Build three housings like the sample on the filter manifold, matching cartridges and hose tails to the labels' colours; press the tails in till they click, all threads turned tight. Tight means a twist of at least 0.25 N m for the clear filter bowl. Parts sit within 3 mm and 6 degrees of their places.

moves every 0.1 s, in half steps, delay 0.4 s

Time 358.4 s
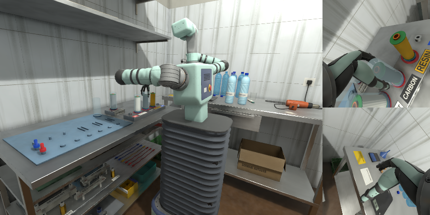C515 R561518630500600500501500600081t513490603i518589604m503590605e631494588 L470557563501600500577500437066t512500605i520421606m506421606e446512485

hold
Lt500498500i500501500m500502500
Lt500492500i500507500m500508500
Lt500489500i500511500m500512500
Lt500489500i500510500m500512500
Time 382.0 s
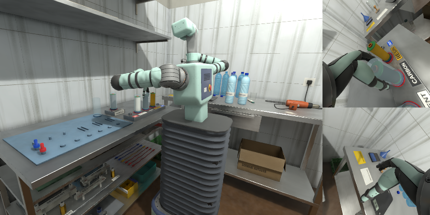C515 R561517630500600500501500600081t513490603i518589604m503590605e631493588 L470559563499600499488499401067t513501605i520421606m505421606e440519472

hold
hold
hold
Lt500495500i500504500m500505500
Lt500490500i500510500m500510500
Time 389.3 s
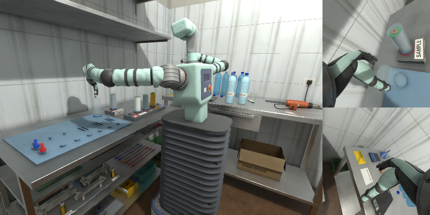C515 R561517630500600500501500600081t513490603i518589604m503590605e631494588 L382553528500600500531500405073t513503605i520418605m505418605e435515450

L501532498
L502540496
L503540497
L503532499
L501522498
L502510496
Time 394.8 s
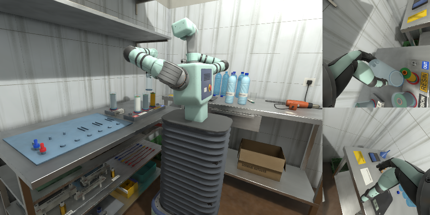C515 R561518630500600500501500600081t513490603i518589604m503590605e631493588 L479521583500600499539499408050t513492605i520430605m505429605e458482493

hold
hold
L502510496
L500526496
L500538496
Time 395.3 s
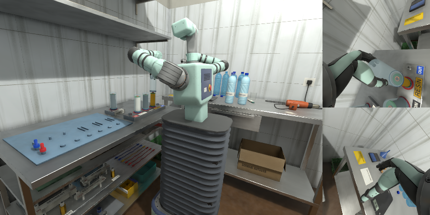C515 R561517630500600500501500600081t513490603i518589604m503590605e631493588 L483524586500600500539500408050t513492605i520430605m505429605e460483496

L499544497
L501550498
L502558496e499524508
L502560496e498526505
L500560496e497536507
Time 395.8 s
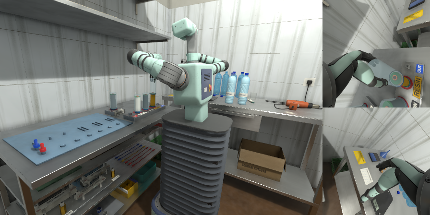C515 R561517630500600500501500600081t513490603i518589604m503590605e631493588 L483532586500600500539500408050t513492605i520430605m505429605e458487497

L502556496
L502554496
L500542496
L502526496
L502510496
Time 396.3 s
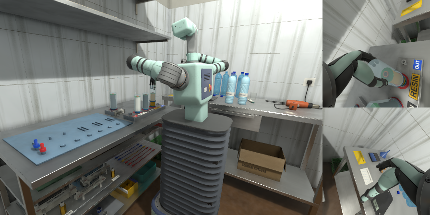C515 R561517630500600500501500600081t513490603i518589604m503590605e631493588 L483549586500600500539500408050t513492605i520430605m505429605e457496498

hold
hold
hold
L499500497500506500500t503469494
L499500497500516500500
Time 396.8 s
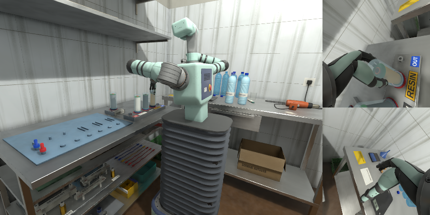C515 R561517630500600500501500600081t513490603i518589604m503590605e631493588 L483556586500600500539500408050t513493605i520430605m505430605e457500498

L500500496500552500500
L502500496500588500500
L500500496500604500500
L500500496502606501500
L499500497503606499500
L499500497501606498500
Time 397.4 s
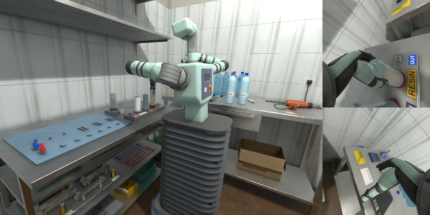C515 R561518630500600500501500600081t513490603i518589604m503590605e631493588 L483556585500600499512499401050t514493605i520430605m505430605e453505495

L499500497500604500500
L500502496500598500500t499469493
L500502496501564498500e574478556
L500500496501526498500
L500500496502506501500
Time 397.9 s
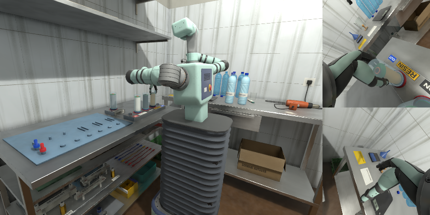C515 R561517630500600500502500600081t513490603i518589604m503590605e631493588 L483556586500600499424499435050t515492605i520430605m505430605e461517502

hold
hold
L502496496
hold
hold
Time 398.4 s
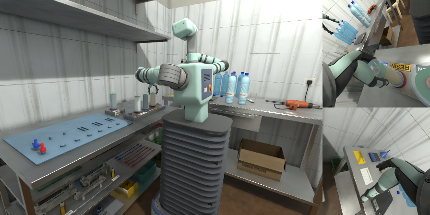C515 R561517630500600500501500600081t513490603i518589604m503590605e631493588 L483556585500600500405500469050t514492605i520430605m505430605e470514509

hold
hold
hold
Lt499469494
hold
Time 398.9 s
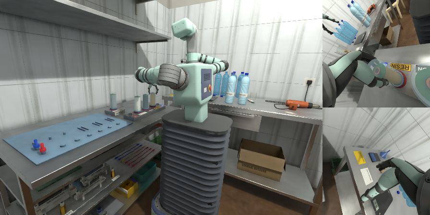C515 R561517630500600500501500600081t513490603i518589604m503590605e631494588 L484556585500600500405500469050t514493605i520430605m505430605e470514509

hold
L502496496
Lt499470494i498515498m501515497e509510504
Le513518506
Le512518507
L502498496t499485499i499507500m500508499
L499500497500502500500t501500500i500501500m499500500
L499502497t501501500i500499500m499499500
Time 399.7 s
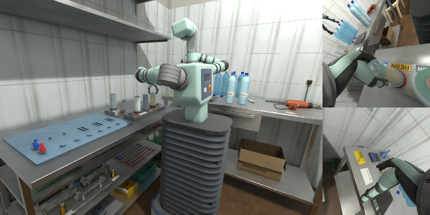C515 R561517630500600500501500600081t513490603i518589604m503590605e631493588 L484556585500600500405500469050t513493605i520430605m506430605e471516509

L499502497500500500500t500501500i500499500m500499500
Lt500501500i500498500m500498500
Lt500502500i500497500m500497500
L500496496500480500500t499508500i499491500m500491500
L500496496500444500500t499506500m500493500
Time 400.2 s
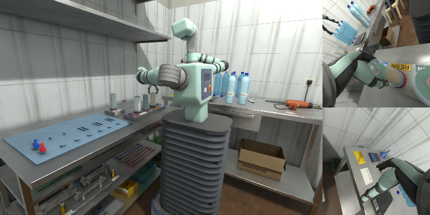C515 R561517630500600500501500600081t513490603i518589604m503590605e631494588 L484556586500600500405500470054t514495605i521429606m505428605e472517510

L500496496500418500500t499503500i500496500m500497500
L501496494500408500500t500499500i500501500
L502496495502406501500
L503496497503404499500
L503496499501404498500
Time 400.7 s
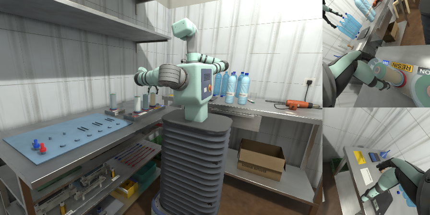C515 R561518630500600500501500600081t513490603i518589604m503590605e631494588 L483557586500600499417499444069t513502605i520420606m505420606e461522501

L503496499501404498500
L503496499501404498500
L501496498501402498500
L502496496500402500500
L502496496500404500500
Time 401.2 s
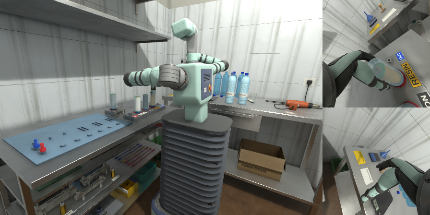C515 R561517630500600500501500600081t513490603i518589604m503590605e631494588 L483557585500600499492499400067t513500605i520421606m505421606e453516494

L501496498500402500500
L501496498500402500500
L502496496499418502500
L502496496499456502500
L502496496500486500500e519492511
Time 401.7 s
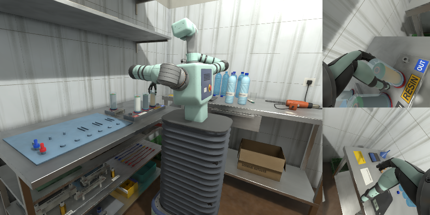C515 R561517630500600500501500600081t513490603i518589604m503590605e631494588 L483557585501600500574500433067t513500605i520421606m505421606e465506506

hold
hold
Lt500496500i500503500m500504500
Lt500490500i500508500m500510500
Lt500488500i500510500m500512500
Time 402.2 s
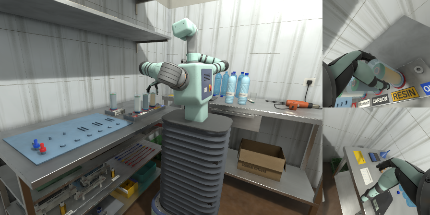C515 R561518630500600500501500600081t513490603i518589604m503590605e631494588 L483557586500600500597500475067t513500605i520421606m505421606e474502512

Lt500489500i500510500m500512500
Lt500499500i500503500m500501500
Lt501488499i499503499m500506498
Lt501476497i499508499m500510497
Lt502471495i499511499m500513497
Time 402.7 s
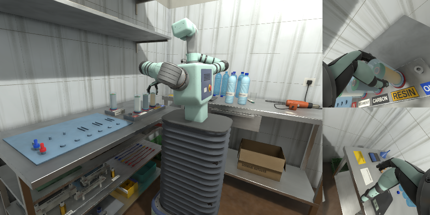C515 R561517630500600500501500600081t513490603i518589604m503590605e631494588 L483557586500600500597500475053t513494605i520429606m505429606e474502512

L502496496500502500500
L500496496500508500500t502471495i499514499m500516497e498494499
L499496497500524500500e486488492
L499496497500556500500
L501496498500584500500
L501498498501594498500e430530450
L500498496501594498500
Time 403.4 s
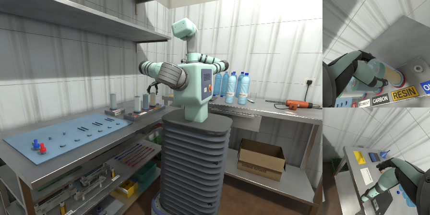C515 R561517630500600500501500600081t513490603i518589604m503590605e631493588 L483557586500600500595500470051t513493605i520429605m505429605e473500511

L500496496500594500500
L501496498500596500500
L501498498500596500500
L500498496501594498500
L499498497501594498500
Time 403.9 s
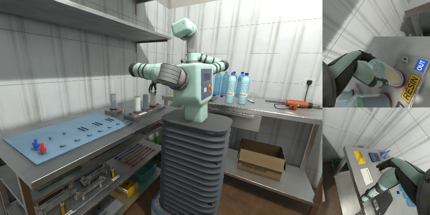C515 R561517630500600500501500600081t513490603i518589604m503590605e631494588 L483557585500600499545499411051t514493605i520429606m506430606e456508498

L499498497500594500500
L499498497500594500500
L499498497499594497500t499471494
L500498496499594497500
L502498496500582500500
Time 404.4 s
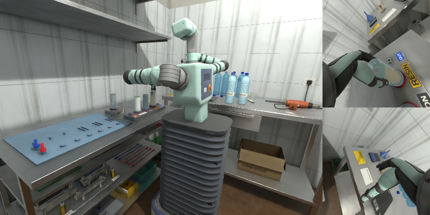C515 R561517630500600500501500600081t513490603i518589604m503590605e631494588 L483557586499600500458499409051t515493605i520429606m506430606e454519495

L502498496500546500500e559466544
hold
hold
Lt497471494
hold
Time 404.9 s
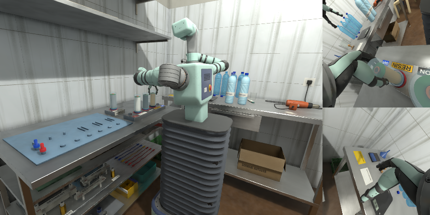C515 R561517630500600500501500600081t513490603i518589604m503590605e631493588 L483557586500600500406500467051t515492605i521429606m506430606e471516509

Le507506503
hold
Lt498483498i499509499m500510498e511508505
L500498496500502500500t500497500i500501500m500502500
Lt500501500i500499500m500499500
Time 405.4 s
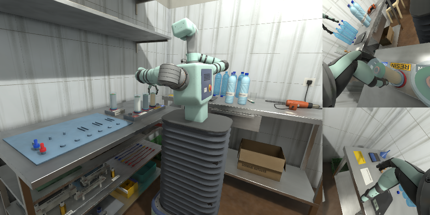C515 R561517630500600500501500600081t513490603i518589604m503590605e631494588 L483557586500600500405500469051t514492605i521429606m506429606e471516509

Lt500502500i500499500m500499500
Lt500502500i500499500m500499500
Lt500502500i500498500m500498500
L502496496497486501500t499507500i499493500m500493500
L502496496499450502500i499492500
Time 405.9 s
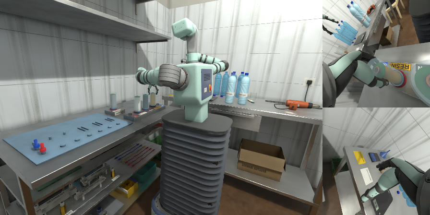C515 R561518630500600500501500600081t513490603i518589604m503590605e631494588 L483557586500600501405500470054t515494605i521427605m506427606e472517510

L502496495500422500500t499504500i499496500m499496500
L501496494501410498500i500501500
L501496494501404498500m500501500
L503498497503404499500
L505496498501404498500m500501499e480472485
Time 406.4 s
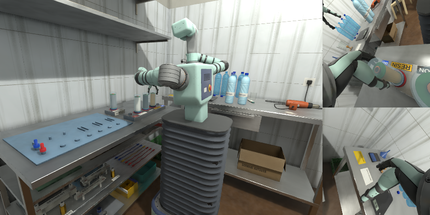C515 R561518630500600500501500600081t513490603i518589604m503590605e631494588 L483557586499600499415499447068t514500605i520419606m506421606e462521502

L503496497501404498500
L501496498500404500500
L501496498500404500500
L501496498501402498500
L501496498500402500500
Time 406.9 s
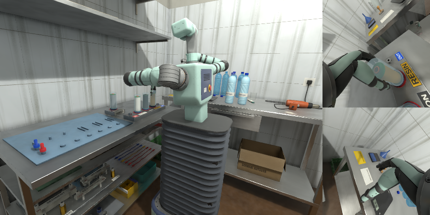C515 R561517630500600500501500600081t513490603i518589604m503590605e631494588 L483557585500600499489499401067t513501605i520421606m505422605e453516494

L501496498499402502500
L501496498499402502500
L502496496500412500500e580468551
L502496496500448500500
L502496496500482500500
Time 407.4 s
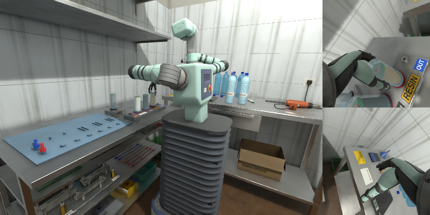C515 R561517630500600500501500600081t513490603i518589604m503590605e631494588 L483557586501600500572499430067t513501605i520421606m505422605e464505505

hold
L500496496
hold
Li500499500m500501500
Lt499495500i500505500m500506500
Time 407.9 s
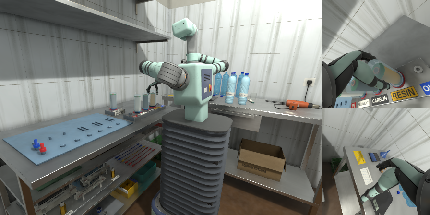C515 R561518630500600500501500600081t513490603i518589604m503590605e631494588 L483557586500600500597500475067t513501605i520421606m505422605e475501512

Lt499489500i500511500m500512500
Lt500489500m500512500
Lt500490500i500510500m500507501
Lt500495500i499500500m500503500
Lt501484499i499504500m500507498
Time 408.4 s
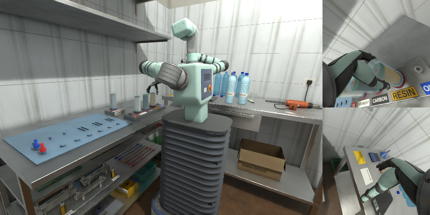C515 R561518630500600500501500600081t513490603i518589604m503590605e631494588 L483557586500600500597500474062t513498605i520424606m505425605e475501512

Lt501474496i499509499m500512497
Lt501472496i499512499m500514497
L500496496500504500500t502472494i499514498m500516496
L500496496500508500500e498494499
L500498496500532500500e480486487
L500496496500568500500t500472495
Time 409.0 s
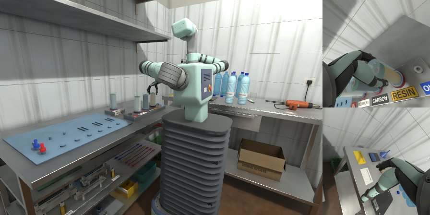C515 R561518630500600500501500600081t513490603i518589604m503590605e631494588 L483557586500600500597500474051t513493605i520430606m505429605e475501512

L500496496500590500500
L500498496501594498500
L500496496503594499500
L500496496502594501500
L499496497500596500500
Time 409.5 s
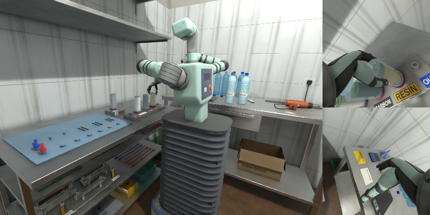C515 R561518630500600500501500600081t513490603i518589604m503590605e631493588 L483557586500600499581500442050t514493604i521430605m506430605e464501505

L499496497500596500500
L497498497503594499500
L497498497501594498500
L497498497500594500500
L499498497501596498500
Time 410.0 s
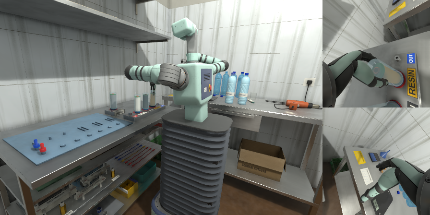C515 R561517630500600500501500600081t513490603i518589604m503590605e631493588 L484557586499600499505499400050t514493605i521430605m506430605e453513494

L499498497501594498500
L499498497500592500500
L499498497500572500500e581464564
L499498497501534498500t498472495
L499496497500508500500
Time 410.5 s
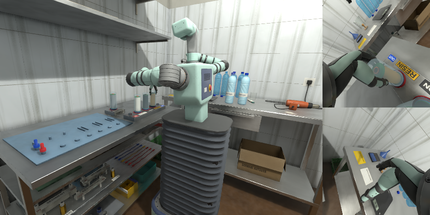C515 R561517630500600500501500600081t513490603i518589604m503590605e631493588 L483557585500600500425500433050t514492605i521430605m506429605e461520501

hold
hold
hold
hold
Lt497472495
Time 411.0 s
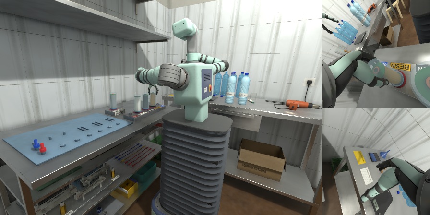C515 R561517630500600500501500600081t513490603i518589604m503590605e631493588 L483557586500600500405500469050t515492605i521430605m506429605e471515509

hold
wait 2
Le509510504
Lt498484499i499507500m500509499
L499498497501502498500t500499500i500501500m500501500
Lt500501500i500499500m500499500
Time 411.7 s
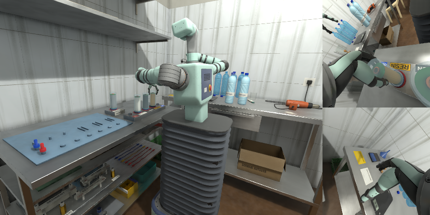C515 R561517630500600500501500600081t513490603i518589604m503590605e631494588 L483557586500600500405500469050t514493605i521430605m506430605e471515509

Lt500501500i500499500m500499500
L500498496498498499500t499502500i500498500m500499500
Lt499503500i500498500m500498500
L502496496500484500500t499507500i499493500m500492500
L502496496499448502500t499506500m499491500
